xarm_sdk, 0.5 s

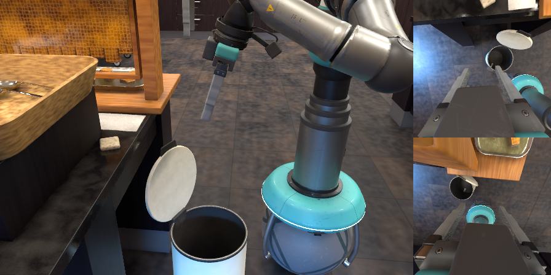R 438 22 930, 0 0 -100, 0 -100 0, 80. L 340 405 847, 29 -3 -96, 1 -100 3, 62. Camera 271 1040 1116, 10 -88 -47, -99 -11 0
right.set_servo_cartesian([438.4, 22.2, 930.0, -180.0, 0.0, 0.0])
right.set_gripper_position(850)
left.set_servo_cartesian([339.6, 404.9, 846.5, 178.3, -16.7, 0.9])
left.set_gripper_position(659)

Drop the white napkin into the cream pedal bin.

right.set_servo_cartesian([438.5, 22.3, 929.6, -180.0, 0.0, 0.0])
left.set_servo_cartesian([430.1, 340.7, 809.6, 176.7, -30.2, 2.4])
